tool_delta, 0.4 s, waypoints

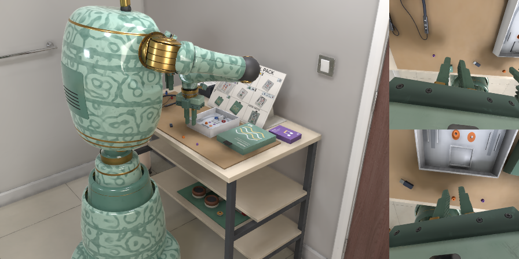R -22 776 1598, 1 100 0, 87 -1 -48, 20. L -118 694 1795, 0 100 1, 50 1 -86, 17. Base. Camera 844, 0 45 89, 100 1 0

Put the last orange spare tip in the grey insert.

R456487526500500482500 L501500499 B500500500
